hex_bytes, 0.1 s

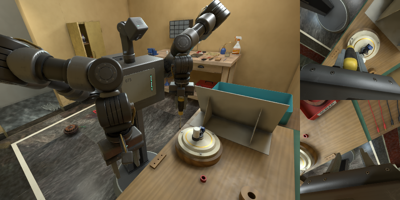R -97 387 289, 0 100 -1, -82 0 -57, 56. L 126 382 615, 0 100 0, 97 0 -24, 29. Base. Camera 634, -3 48 88, 100 7 0

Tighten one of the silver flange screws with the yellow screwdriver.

8008008008008008007E882C82184F8037FF7E5FFF800800800
